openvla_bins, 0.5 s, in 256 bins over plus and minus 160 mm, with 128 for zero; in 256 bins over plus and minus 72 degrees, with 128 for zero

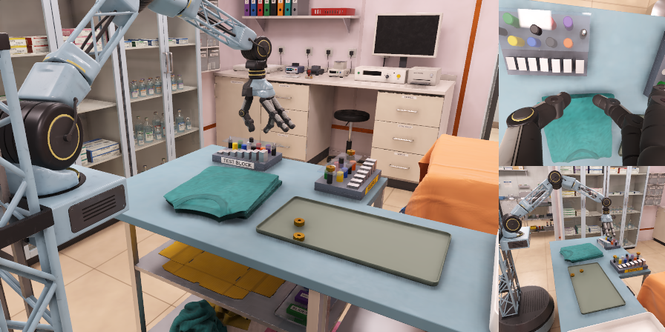R 35 -145 1459, 4 94 33, 86 13 -49, 37, tips 0 -31 176, 30 118 163, 0 29 178, -30 122 159. Base. Camera 537, 0 -94 -34

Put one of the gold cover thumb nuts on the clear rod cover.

147 166 23 128 130 129 62 128 128 128 128 129 127 128 128 128 128 128 128 128 128 128
